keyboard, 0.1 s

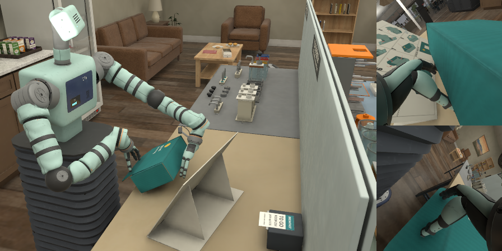R -245 821 1397, 18 98 -4, 16 1 99, 81, tips 13 -11 103, 18 89 104, 3 90 105. L -19 812 1337, -17 98 4, 20 0 98, 81, tips 13 11 103, 18 -89 104, 3 -89 105. Base. Camera 878, 0 41 91, 100 1 0

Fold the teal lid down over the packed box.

R> d2 r3 s1 L> d4 s1
